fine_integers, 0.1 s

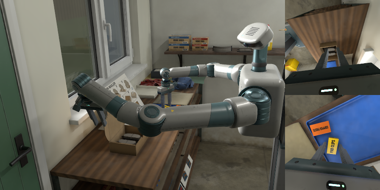R 623 -495 21, 0 0 -100, 53 85 0, 54. L 763 270 245, -1 -42 -91, 100 -2 0, 35. Base. Camera 167 1353 821, 31 -89 -34, -95 -31 -6
62344,-49534,2074,-8607,-30208,-44,5362,76342,27004,24537,20040,19596,-4481,3485,0,0,0

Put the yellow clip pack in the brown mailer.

62355,-49480,2035,-8610,-30211,-44,1362,76363,27009,24523,20029,19586,-4496,3485,-2,-4,-3
